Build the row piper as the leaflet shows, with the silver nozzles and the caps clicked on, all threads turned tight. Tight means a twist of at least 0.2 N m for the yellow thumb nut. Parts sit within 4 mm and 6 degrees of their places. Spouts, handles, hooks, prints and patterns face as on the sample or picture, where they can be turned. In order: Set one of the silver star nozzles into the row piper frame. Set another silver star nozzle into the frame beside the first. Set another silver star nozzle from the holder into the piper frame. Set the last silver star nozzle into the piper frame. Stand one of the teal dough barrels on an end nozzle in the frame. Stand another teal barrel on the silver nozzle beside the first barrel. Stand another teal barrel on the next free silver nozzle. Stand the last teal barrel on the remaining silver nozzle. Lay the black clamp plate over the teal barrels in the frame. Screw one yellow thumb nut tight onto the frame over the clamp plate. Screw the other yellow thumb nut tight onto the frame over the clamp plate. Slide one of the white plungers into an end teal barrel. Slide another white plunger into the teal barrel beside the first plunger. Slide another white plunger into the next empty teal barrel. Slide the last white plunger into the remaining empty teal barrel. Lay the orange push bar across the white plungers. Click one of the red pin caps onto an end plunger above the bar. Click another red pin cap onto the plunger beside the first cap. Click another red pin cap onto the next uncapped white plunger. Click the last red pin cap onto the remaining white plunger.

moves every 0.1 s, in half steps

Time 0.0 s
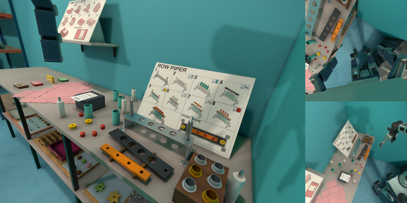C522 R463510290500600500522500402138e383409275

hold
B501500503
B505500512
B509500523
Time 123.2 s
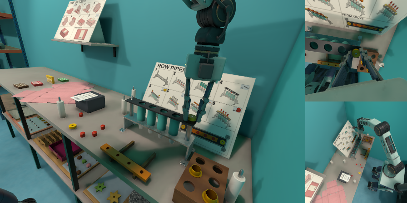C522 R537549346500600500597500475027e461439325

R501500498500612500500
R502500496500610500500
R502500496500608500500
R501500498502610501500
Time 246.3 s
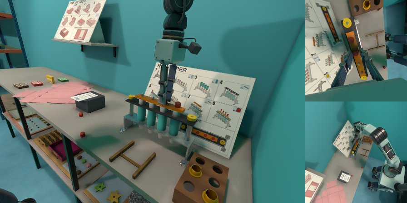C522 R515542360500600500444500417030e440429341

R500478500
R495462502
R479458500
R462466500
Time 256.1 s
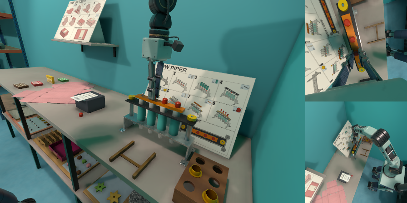C522 R505541368500600501445501417017e434426342

R497528501
R497532501
R497534501
R502502501499500502500
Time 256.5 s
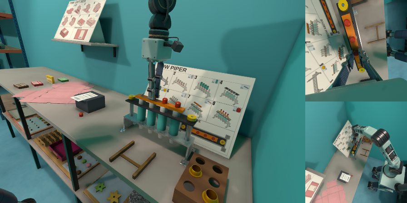C522 R505541368501600501445501417017e434426342

R500502500
hold
hold
hold
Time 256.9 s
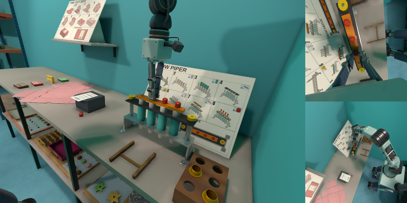C522 R505541368500600501445500417017e434426341

hold
R498502499500500500512
hold
hold
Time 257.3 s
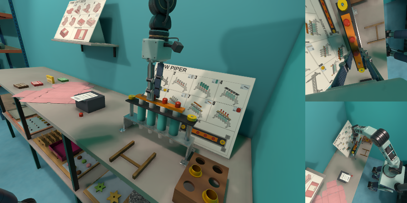C522 R505542368500600500445500417030e433426341

hold
R500492500
R500474500
R494462503500502500504
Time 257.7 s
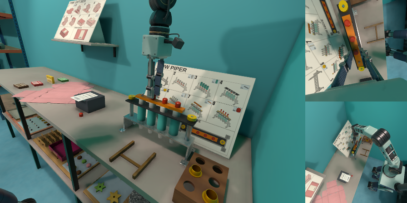C522 R505539367500600501445500417030e433425341

R477462508500506500500
R456472517499510502500
R428484527499514502500
R409496533498516499500
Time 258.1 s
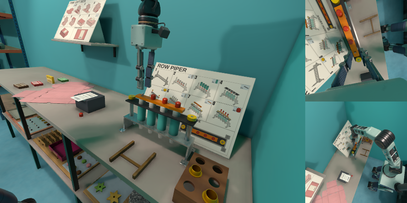C522 R493533372500600500437500422032e425421338

R400500537498516499500
R399500536499516502500
R401502535501518503500
R399502536500518500500
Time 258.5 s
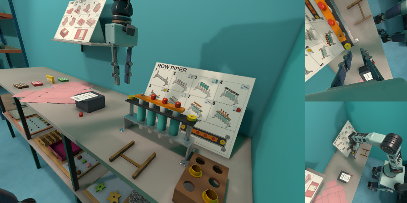C522 R471533380500600500428500431034e413416335

R400500537500518500500
R398500538499518502500
R399500539501518503500
R400506537501516503500
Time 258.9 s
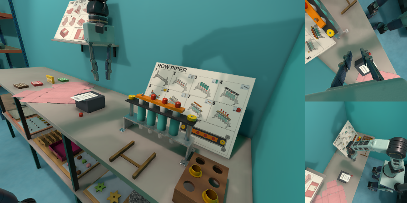C522 R451533388500600500420500440034e404413332

R401512535499516502500
R407526534499518502500
R411542534500518500500
R420560530502516501500
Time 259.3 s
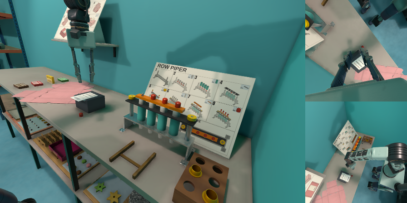C522 R428540396501600499412500452034e397414335

R435576524501516503500
R451590519501518503500
R466600513500518500500
R476596507500516500500
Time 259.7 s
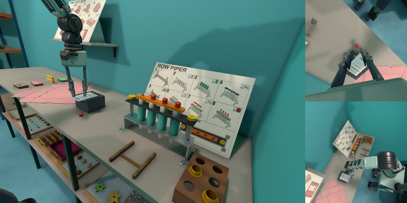C522 R418560400500600498407500464034e392422348

R486586504502514501500
R494572503502512501500
R497546501502508501500
R500526500
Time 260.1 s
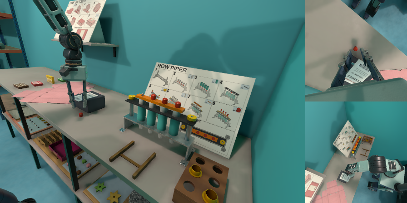C522 R416574400500600499404499471034e392430358

R500516500502502501500
R500510500500502500500
hold
hold
hold
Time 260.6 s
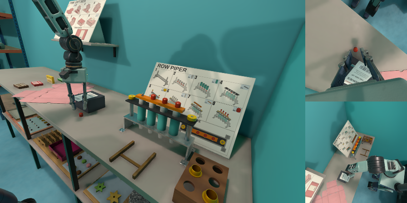C522 R416576400500600499404499472034e393431360

hold
hold
R502514501
R504530502
R504536502
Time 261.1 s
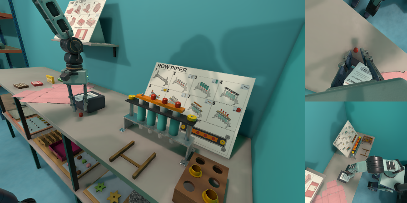C522 R417579400500600499404499472034e394433362

R503532499
R500522500
R500514500
R500508500
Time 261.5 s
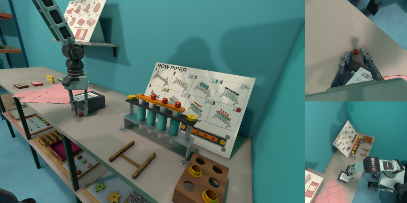C522 R417584400499600499404499472034e395436365

R500504500
hold
hold
R500500500500500500466
hold
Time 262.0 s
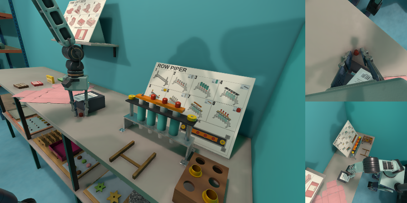C522 R417585400500600499404499472033e395437366

hold
hold
hold
hold
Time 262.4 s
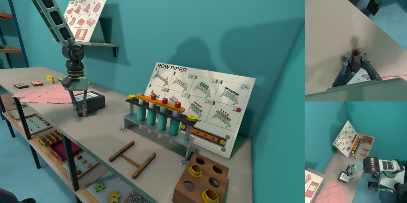C522 R417585400500600499404499472018e395437366

hold
hold
R500498500
R503482499500498500500
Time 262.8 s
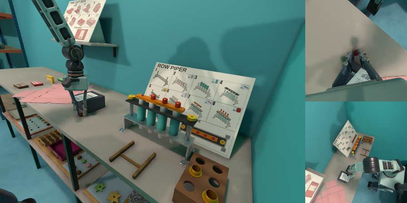C522 R417585400500600499404499472017e395437366

R508464498500494500500
R525444491500488500500
R543432484500484500500
R562432479500480500500
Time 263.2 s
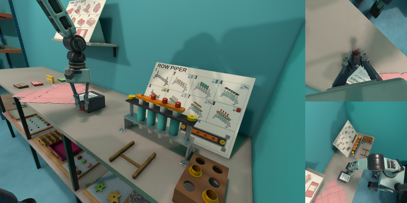C522 R422573398500600500407500464017e397429358

R574438476500480500500
R582442474498480499500
R586446471498480499500
R584452470500480500500
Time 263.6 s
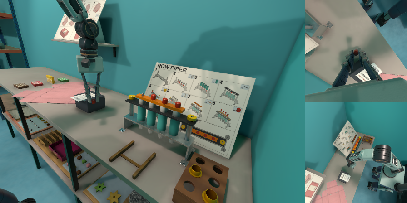C522 R439560393500600500413500450017e404422349

R589452471500478500500
R589452471498478499500
R585452473498480499500
R586452471498480499500
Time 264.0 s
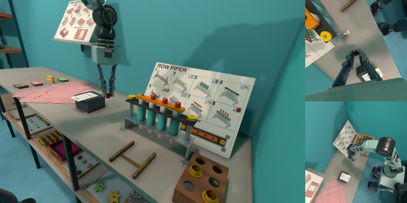C522 R459550386499600500422499437017e412419342

R586452471501480498500
R586454471501480498500
R588452472500480500500
R587456474500480500500
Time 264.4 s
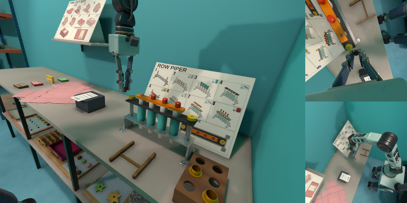C522 R477539380499600500433500426017e419419338

R580464473498482499500
R564480478499484497500
R549496485501488498500
R527508492500494500500
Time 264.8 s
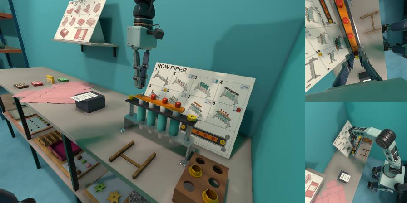C522 R492534375500600500443500418017e426421337

R511512497500496500500
R503508499
R500506500
hold
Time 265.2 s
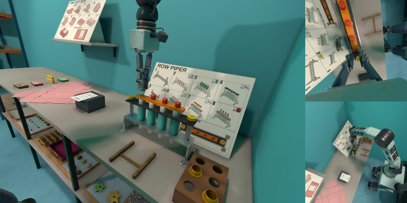C522 R494536375500600500444500417017e427421338

hold
hold
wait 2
R500502500
R503508499
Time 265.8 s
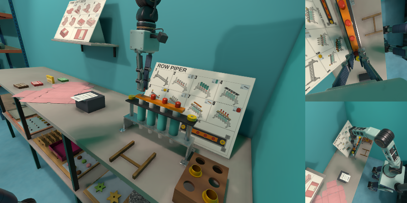C522 R494536375500600500444500417017e427421338

R503512499
R503510499
R500508500
R500510500
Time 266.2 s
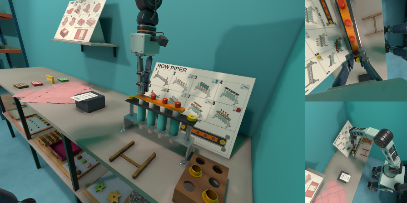C522 R494539375500600500444500417017e428422339

R500510500
R500510500
R500510500
R500510500
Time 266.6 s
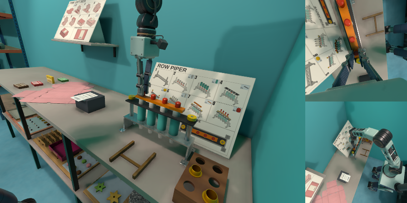C522 R494541375500600500444500417017e429423339

R500510500
R500500500
hold
hold
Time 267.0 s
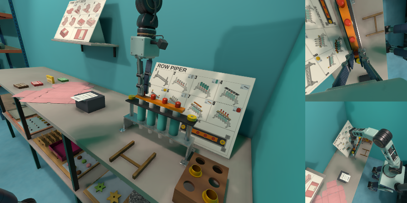C522 R494541375500600500444500417017e429423339

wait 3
R500502500
R500508500
R500512500
R498516499
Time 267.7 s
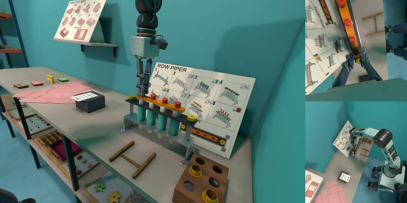C522 R494541375500600500444500417017e429423340

R498520499
R498524499
R498528499
R500532500
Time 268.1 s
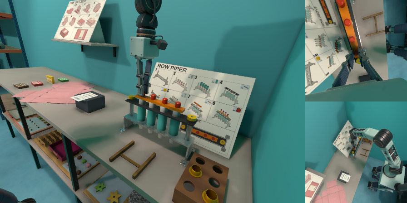C522 R494541375500600501444501417017e429423340

R504502502500500500500
R500502500
hold
R500502500500500500500
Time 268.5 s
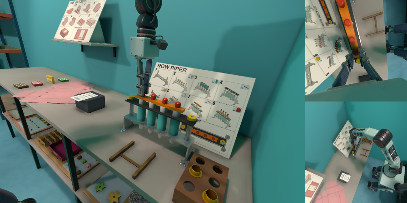C522 R494541375500600501444501417017e429423339

hold
hold
R500502500500500500512
R498502499
